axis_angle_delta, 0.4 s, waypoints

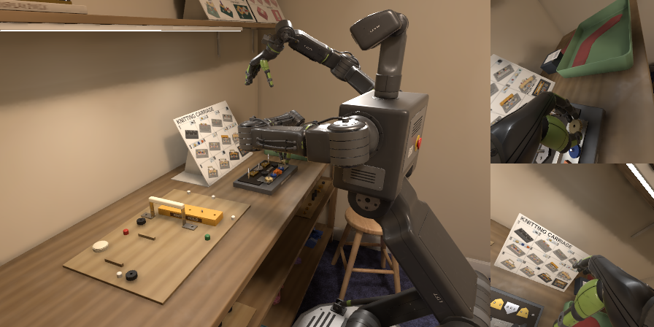R 563 -179 385, 0 0 -100, 100 0 0, 96, tips 15 -12 123, 21 106 124, 4 106 125, -13 107 122, -28 104 102. L 445 -208 70, 1 0 -100, -79 62 -1, 22, tips 15 -27 125, 24 -63 125, 7 -65 126, -10 -42 58, -21 -41 52. Base. Camera -205 950 574, 56 -74 -37, -80 -59 -1

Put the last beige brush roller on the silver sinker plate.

right position: 0.0 0.0 0.0; rotation: -0.65 -0.76 0.03 0.1; thumb: 0.0 0.0 0.0
left position: -0.2 -0.1 -0.8; rotation: -0.96 -0.27 -0.05 0.3; gripper: 0.7; thumb: 0.0 -0.7 -0.1; index: -0.1 0.3 0.0; middle: 0.0 0.5 -0.2; ring: 0.0 0.0 0.1; little: 0.0 0.0 0.1
base: 0.0 0.1 0.0
